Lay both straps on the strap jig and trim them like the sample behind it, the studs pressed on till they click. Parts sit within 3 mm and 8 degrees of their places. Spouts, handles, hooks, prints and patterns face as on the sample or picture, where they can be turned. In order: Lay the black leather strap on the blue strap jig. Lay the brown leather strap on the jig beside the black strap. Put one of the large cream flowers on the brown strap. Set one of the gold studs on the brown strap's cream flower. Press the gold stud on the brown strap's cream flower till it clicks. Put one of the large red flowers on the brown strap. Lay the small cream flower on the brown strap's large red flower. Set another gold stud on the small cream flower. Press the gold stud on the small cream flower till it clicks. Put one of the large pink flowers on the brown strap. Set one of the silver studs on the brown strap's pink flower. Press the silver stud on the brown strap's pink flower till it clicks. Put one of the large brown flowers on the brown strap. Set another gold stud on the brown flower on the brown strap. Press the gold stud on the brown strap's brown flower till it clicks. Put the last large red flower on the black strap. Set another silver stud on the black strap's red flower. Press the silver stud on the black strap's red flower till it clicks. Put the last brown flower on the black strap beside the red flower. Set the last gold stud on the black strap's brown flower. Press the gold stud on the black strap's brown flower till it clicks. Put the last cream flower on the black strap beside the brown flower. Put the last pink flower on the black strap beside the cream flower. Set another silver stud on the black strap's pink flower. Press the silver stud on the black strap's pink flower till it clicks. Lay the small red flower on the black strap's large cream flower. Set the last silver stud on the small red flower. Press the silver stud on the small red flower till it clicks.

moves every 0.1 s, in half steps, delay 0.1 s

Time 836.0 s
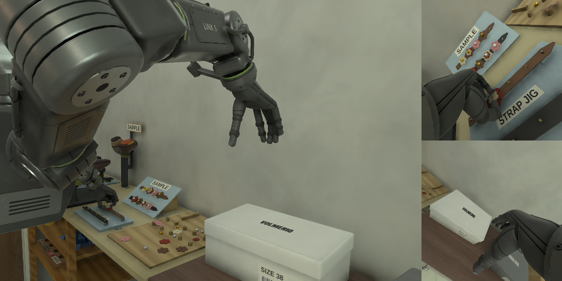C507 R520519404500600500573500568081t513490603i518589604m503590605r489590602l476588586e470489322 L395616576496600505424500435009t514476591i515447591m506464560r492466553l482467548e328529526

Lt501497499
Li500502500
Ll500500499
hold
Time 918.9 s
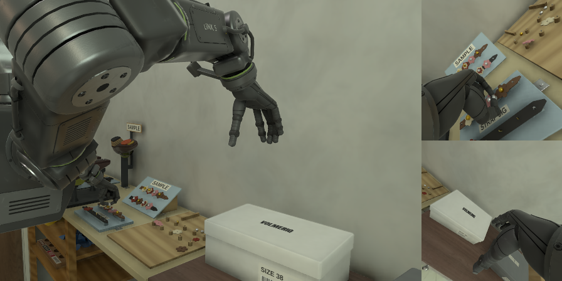C507 R520519404500600500573500568081t513490603i518589604m503590605r489590602l476588586e471489322 L403607557500600500426500433003t515473590i515453592m506463553r492464547l482465543e321528521

L381510565
L395518557
L417520543e485504483
L446518527e492504493
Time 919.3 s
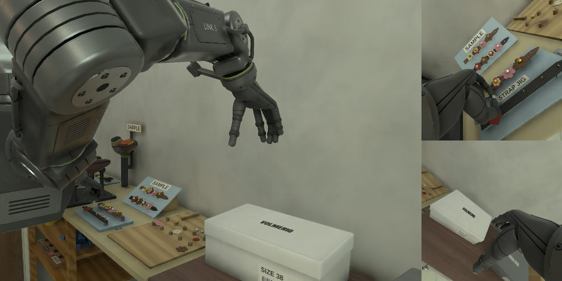C507 R520519404500600500573500568081t513490603i518589604m503590605r489590602l476588586e471489322 L382609569500600499426500433003t515473590i515453592m506463553r492464547l482465543e313527515

Le496506495
Lt500495499i501506497
Lt500497499i501504498
Lt500498499i501503498m500500501r500501501l501500501
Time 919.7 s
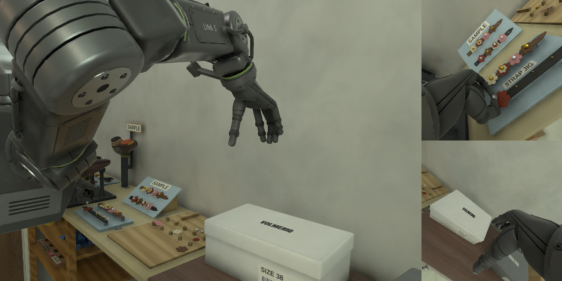C507 R520519404500600500573500568081t513490603i518589604m503590605r489590602l476588586e471489322 L375611573500600500426500433003t515473590i515453592m506463553r492464547l482465543e312528514

Lt500498499m500500502r500501502l501500502
hold
Lm500500502r500500502
hold
